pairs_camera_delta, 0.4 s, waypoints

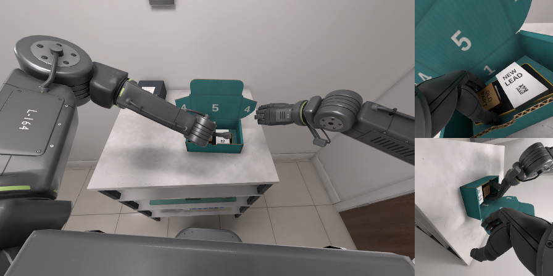R 213 -66 515, 15 -15 98, -98 6 17, 50, tips 13 8 104, 18 70 105, 3 71 105, -10 71 102, -23 72 92. L -7 -6 597, 4 54 84, 7 83 -55, 57, tips 13 -4 105, 18 -73 106, 3 -74 105, -11 -75 103, -24 -71 92. Base. Camera 1354, 0 -59 -81

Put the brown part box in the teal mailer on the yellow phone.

R: position x=+0 y=+0 z=+0 rotation rx=+0.0 ry=+0.0 rz=+0.0 grip=+1 thumb thumb_x=+0 thumb_y=+0 thumb_z=+0 index index_x=+0 index_y=-1 index_z=+0 middle middle_x=+0 middle_y=+0 middle_z=+0 ring ring_x=+0 ring_y=+0 ring_z=+0 little little_x=+0 little_y=+0 little_z=+0 | L: position x=+0 y=-7 z=-11 rotation rx=+0.1 ry=+0.0 rz=+0.0 grip=+2 thumb thumb_x=+0 thumb_y=+1 thumb_z=+0 index index_x=+0 index_y=+0 index_z=+0 middle middle_x=+0 middle_y=+0 middle_z=+0 ring ring_x=+0 ring_y=+0 ring_z=+0 little little_x=+0 little_y=-1 little_z=+0 | base forward=+0 left=+0 turn_left=+0.0
